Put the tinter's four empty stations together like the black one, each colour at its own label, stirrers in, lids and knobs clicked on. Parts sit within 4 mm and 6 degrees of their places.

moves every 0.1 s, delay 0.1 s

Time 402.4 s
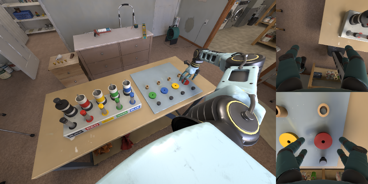C552 R601636389500600499590500543086t518449631i519551631m481550631r481449631e594554317 L369568257500600500581500558112t519566631i519434631m481434631r481566631e396510185 E465552

hold
hold
R500499499
hold
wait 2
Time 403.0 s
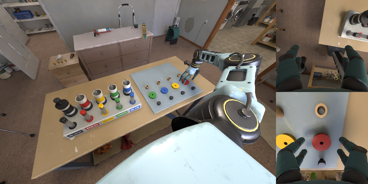C552 R602637389501600500590499543086t518449631i519551631m481550631r481449631e593555318 L369568257500600500581500558112t519566631i519434631m481434631r481566631e396510186 E465552

R499499498
hold
R499498498
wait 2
R500499498
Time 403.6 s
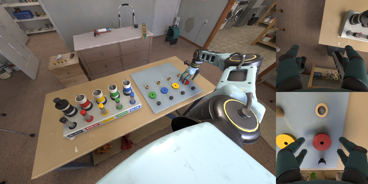C552 R601637389501600500590499543086t518449631i519551631m481550631r481449631e593555317 L369568257500600500581500558112t519566631i519434631m481434631r481566631e396510186 E465552

hold
R500503499t500512500i500488500m500489500r500511500
R500509499
R500513499t500512500i500489500m500489500r500511500
R500514499t500512500i500489500m500489500r500511500
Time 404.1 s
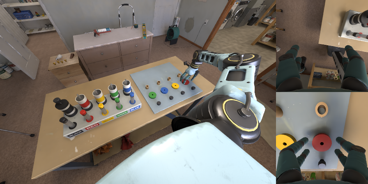C552 R602639389501600500590499543066t518459631i519542631m481542631r481458631e592555318 L369568257500600500581500558112t519566631i519434631m481434631r481566631e396510186 E465552

R500510498t500512500i500488500m500489500r500511500
Rt500510500i500488500m500488500r500512500
Rt500505500i500495500m500495500r500505500
Rt500501500i500499500m500499500
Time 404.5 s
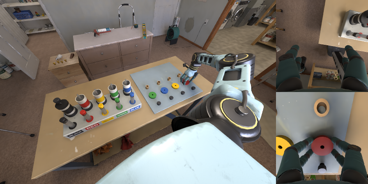C552 R602642389501600500590499543043t518471631i519531632m481532632r481469632e591556319 L369568257500600500581500558112t519566631i519434631m481434631r481566631e397510186 E465552

Rt500509497i500486496m500485496r500514496
Rt500518495i500472491m500471491r500528491
R498493498t500524492i500463485m500462485r500537485
R495479496i500465486
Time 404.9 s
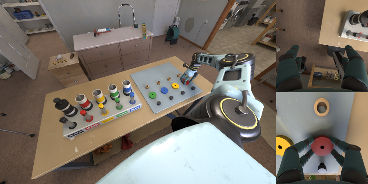C552 R602642389501600500590499543038t519474630i519528631m481530631r481471631e591556319 L369568257500600500581500558112t519566631i519434631m481434631r481566631e396510186 E465552

R486467490i500467486
R472461481
R458461474i500467486
R449463470e522502472
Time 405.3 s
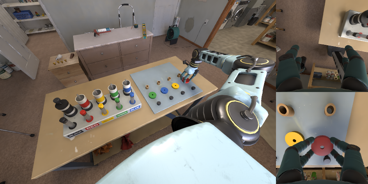C552 R597634386501600500590499543036t520474630i519527631m481530631r481471631e597555313 L369568257500600500581500558112t519566631i519434631m481434631r481566631e396510186 E465552

R445467468
R443471467
R441473468
R440475468
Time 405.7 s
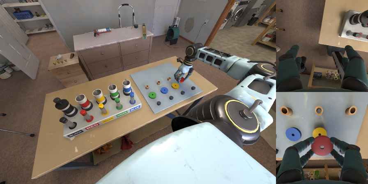C552 R577621375501600501590498543036t520474630i519527631m481530631r481471631e604556304 L369568258500600500581500558112t519566631i519434631m481434631r481566631e396510186 E465552

R439477468
R438479469
R438480469
R437480470
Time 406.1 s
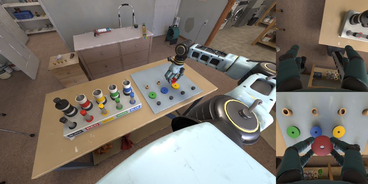C552 R556613365501600502590498543036t520475630i519527631m481530631r481471631e604555304 L369568258500600500581500558112t519566631i519434631m481434631r481566631e396510186 E465552

R437481470
R436481471
R436482472
R435483473
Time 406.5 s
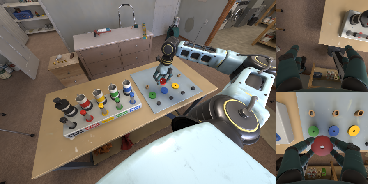C552 R535607356501600501590498543036t520475630i519527631m481530631r481471631e599553311 L369568258500600500581500558112t519566631i519434631m481434631r481566631e397510186 E465552

R435483473e462485534
R434484473i501467486m501463485r501536485e456482535
R435484474e451480533
R434485475
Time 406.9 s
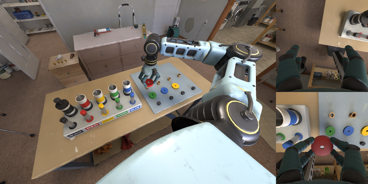C552 R513601347501600501590498543036t520474630i519527631m481530631r481471631e587549323 L369568257500600500581500558112t519566631i519434631m481434631r481566631e397510186 E465552

R434485476i501467486m501464485r501536485
R433485476i501467486m501464485r501536485e440479522
R433486477i501467486m501464485r501536485e437479517
R433487478i501467486m501464485r501536485
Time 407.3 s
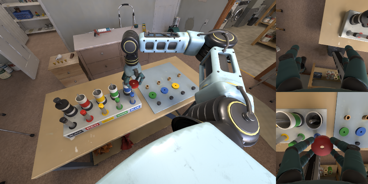C552 R490596340502600501590498543036t520474630i519527631m481530631r481471631e569542332 L370568257500600500581500558112t519566631i519434631m481434631r481566631e397510186 E465552

R433488478i501467486m501464485r501536485
R433488479i501467486m501464485r501536485
R432489480i502467486m502464485r502536485
R431490480i502467486m502464485r502536485e431493490
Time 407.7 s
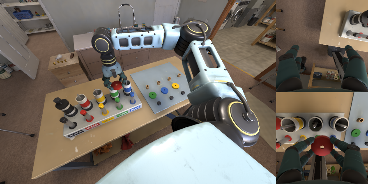C552 R467592333502600501590498543036t520474630i519527631m481530631r481471631e546537335 L370568257500600500581500558112t519566631i519434631m481434631r481566631e397510186 E465552

R431492481i502467486m502464485r502536485e431494484
R431493482i502467486m502464485r502536485
R431496483i502467486m502464485r502536485
R431499485i502467486m502464485r502536485
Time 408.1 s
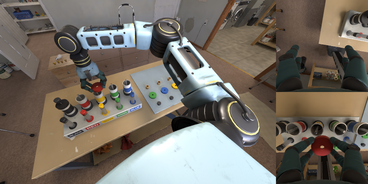C552 R444589327502600500590498543036t520474630i519527631m481530631r481471631e523535331 L370568257500600500581500558112t519566631i519434631m481434631r481566631e397510186 E465552

R436506487i502467486m502464485r502536485
R445514489i502467486m502464485r502536485
R460521492i502467486m502464485r502536485
R478523495t498521493i502467486m502464485r502536485
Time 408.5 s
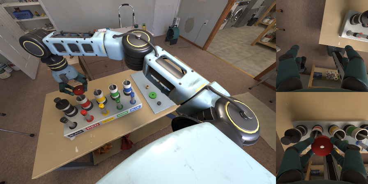C552 R423591324502600500590498543036t520474630i519527631m481530631r481471631e500538318 L370568257500600500581500558112t519566631i519434631m481434631r481566631e398510186 E465552

R492519497i502467486m502464485r502536485
R500512499i502467486m502464485r502535485
Ri502467486m502464485r502535485
Ri502467486m502464485r502535485
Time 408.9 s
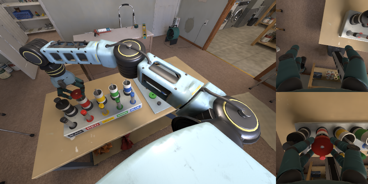C552 R419597323501600500590499543036t519474630i519527631m481530631r481471631e495543314 L370568257500600500581500558112t519566631i519434631m481434631r481566631e398510186 E465552

Ri502467486m502464485r502535485
Ri502467486m502464485r502535485
Ri502467486m502464485r502535485
Ri502467486m502464485r502535485
R503499500i502467486m502464485r502535485
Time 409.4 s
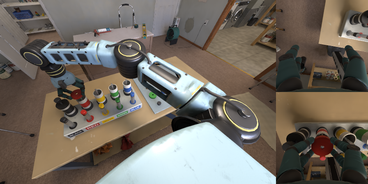C552 R419597323501600500590499543036t519474630i519527631m481530631r481471631e495543314 L370568257500600500581500558112t519566631i519434631m481434631r481566631e398510186 E465552

R504499500i503467486m503464485r503535485
Ri503467486m503464485r503535485
R503500500i503467486m503464485r503535485
Ri503467486m503464485r503535485
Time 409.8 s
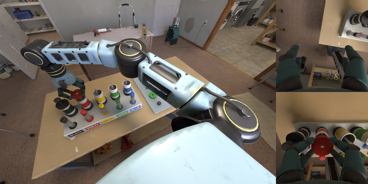C552 R419597323501600500590499543036t519474630i519527631m481530631r481471631e495543314 L370568257500600500581500558112t519566631i519434631m481434631r481566631e397510186 E465552

R502500500i503467486m503464485r503535485
Ri503467486m503464485r503535485
Ri503467486m503464485r503535485
R502500500i503467486m503464485r503535485
R501501500i503467486m503464485r503535485
R501503500i503467486m503464485r503535485
R501505500i503467486m503464485r503535485
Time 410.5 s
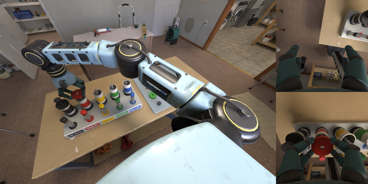C552 R419598323501600500590499543036t519474630i519527631m481530631r481471631e495543314 L370568257500600500581500558112t519566631i519434631m481434631r481566631e397510186 E465552

R502506500i503467486m503464485r503535485
R502506499i503467486m503464485r503535485
R502506499i503467486m503464485r503535485
R502506499i503467486m503464485r503535485
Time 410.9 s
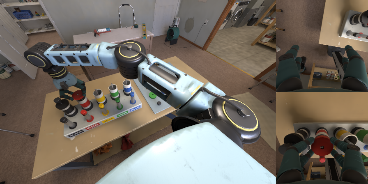C552 R419600323501600500590499543036t519474630i519527631m481530631r481471631e495544314 L370568257500600500581500558112t519566631i519434631m481434631r481566631e397510186 E465552

R502507500i503467486m503464485r503535485
R502507500i503467486m503464485r503535485
R502507500i503467486m503464485r503535485
R502506500i503467486m503464485r503535485
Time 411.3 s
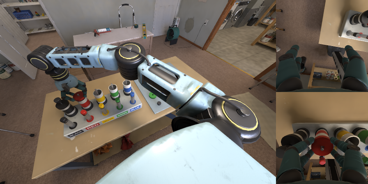C552 R419603323501600500590499543036t519474630i519527631m481530631r481471631e495545315 L370568257500600500581500558112t519566631i519434631m481434631r481566631e397510186 E465552

R502506499i503467486m503464485r503535485
R502506499i503467486m503464485r503535485
R502506499i503467486m503464485r503535485
R502505500i503467486m503464485r503535485
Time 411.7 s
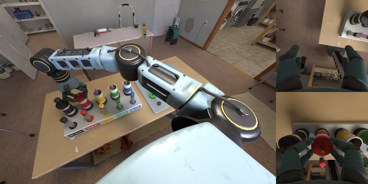C552 R419605323501600500590499543036t519474630i519527631m481530631r481471631e495547315 L370568257500600500581500558112t519566631i519434631m481434631r481566631e397510186 E465552

R502503500i503467486m503464485r503535485
Ri503467486m503464485r503535485
Ri504467486m503464485r503535485
Ri504467486m504464485r504535485
Ri504467486m504464485r504535485
Ri504467486m504464485r504535485
R501502499i504467486m504464485r504535485
R501504499i504467486m504464485r504535485
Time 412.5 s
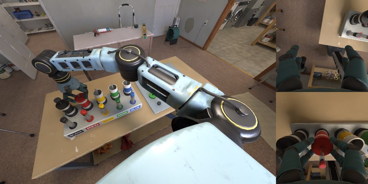C552 R419606323501600500590499543036t519474630i519527631m481530631r481471631e495547315 L370568257500600500581500558112t519566631i519434631m481434631r481566631e397510186 E465552

R502506499i504467486m504464485r504535485
R502507500i504467486m504464485r504535485
R502509500i504467486m504464485r504535485
R502512500i504467486m504464485r504535485
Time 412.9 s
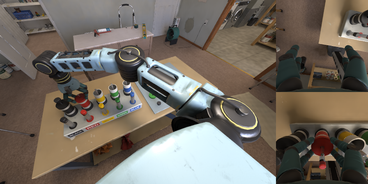C552 R418607323501600500590499543036t519474630i519527631m481530631r481471631e494548315 L370568257500600500581500558112t519566631i519434631m481434631r481566631e397510186 E465552

R501514500
R501515500
R501500501500500500500
hold
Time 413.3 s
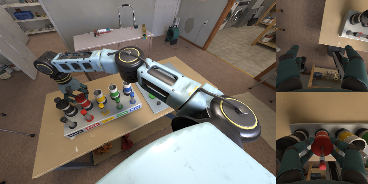C552 R418608324500600501590499543036t519474630i519527630m481530631r481471630e494549315 L369568258500600500581500558112t519566631i519434631m481434631r481566631e396510187 E465552

hold
hold
hold
hold
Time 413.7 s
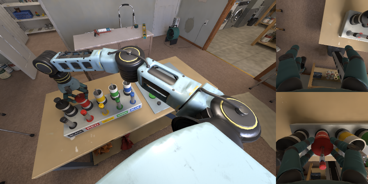C552 R418607323501600500590499543036t519474630i519527631m481530631r481471630e495548315 L370568258500600500581500558112t519566631i519434631m481434631r481566631e397510186 E465552

R502501499t499517494i500473490m500471490r500529490
Rt500507499i500489498m500488498r500511498
R502500500t500499500i500501500m500501500r500499500
R502499500t500497500i500503500m500503500r500497500
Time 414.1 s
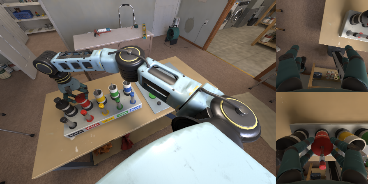C552 R419607323500600501590499543038t520474630i519528631m481531631r481470631e495548315 L370568257500600500581500558112t519566631i519434631m481434631r481566631e397510186 E465552

Rt500496500i500504500m500504500r500496500
R502496499t499483500i500515500m500515500r500485500
R502485499t499473500i500522500m500522500r500475500
R503472499t499481500i500518500m500515500r500483500
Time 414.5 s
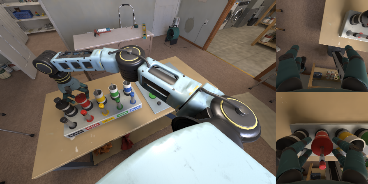C552 R419606323501600501590499543060t519461631i519537631m481540631r481461631e495548315 L370568257500600500581500558112t519566631i519434631m481434631r481566631e398510186 E465552

R509464500t500493500i500510500m500507500r500493500
R519463501
R537470504t500501500i500501500e533482527
R553479506e549482535
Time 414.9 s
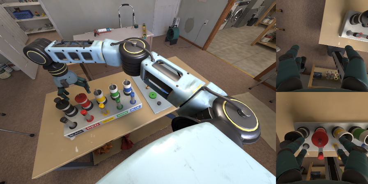C552 R421597323500600501590499543086t519448631i519551631m481551631r481448631e498543317 L370568257500600500581500558112t519566631i519434631m481434631r481566631e398510186 E465552

R565489509499500499500
R570495510
R570500511
R570503512
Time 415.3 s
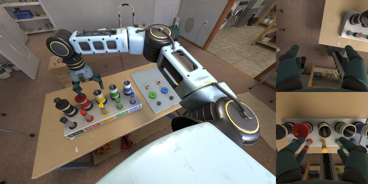C552 R440591326500600501590500543086t519449631i519551631m481551631r481449631e517538329 L370568257500600500581500558112t519566631i519434631m481434631r481566631e397510185 E465552

R569505513
R569507515e565504510
R569508516e565504504
R568509517
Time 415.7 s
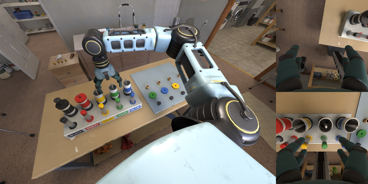C552 R466593331500600501590500543086t519449631i519551631m481551631r481449631e539539336 L370568257500600500581500558112t519566631i519434631m481434631r481566631e397510185 E465552

R568510517
R567511518
R567513519
R566514519
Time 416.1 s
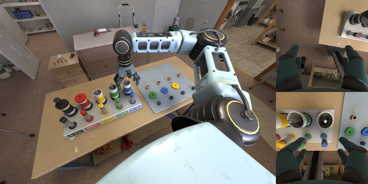C552 R488596338500600501590500543086t519449631i519551631m481551631r481449631e562542334 L370567257500600500581500558112t519566631i519434631m481434631r481566631e397510186 E465552

R566514520
R566514521
R565515522
R564516523
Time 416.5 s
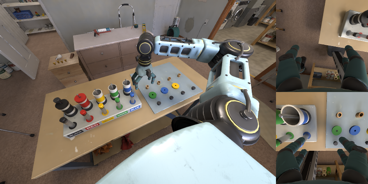C552 R510600345500600500590500543086t519449631i519551631m481551631r481449631e582548326 L369567257500600500581500558112t519566631i519434631m481434631r481566631e397510186 E465552

R564517524
R563518525
R563520525
R562521526
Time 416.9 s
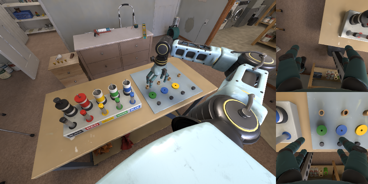C552 R531606353500600500590500543086t519449631i519551631m481551631r481449631e596552315 L369567257500600500581500558112t519566631i519434631m481434631r481566631e397510186 E465552

R561522526
R560523527
R559525528
R558527528e505505492 Le499500501
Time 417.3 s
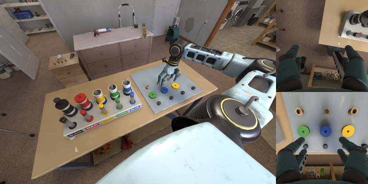C552 R551614363500600499590500543086t519449631i519551631m481551631r481449631e602554307 L369567258500600500581500558112t519566631i519434631m481434631r481566631e397510186 E465552

R555531529
R551534528
R544538525
R535539520
